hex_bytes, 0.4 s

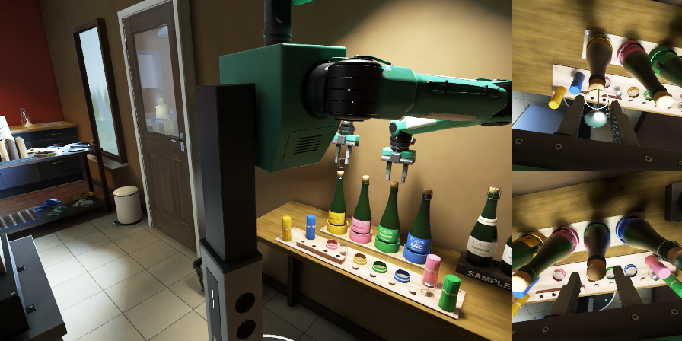R 550 383 1080, 0 100 1, 75 1 -67, 45. L 382 349 1243, -12 98 -13, 74 0 -68, 36. Base. Camera 700, -1 30 96, 100 2 0

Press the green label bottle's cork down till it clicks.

8017FF8A880080080097B800800800800800800B2B800800800
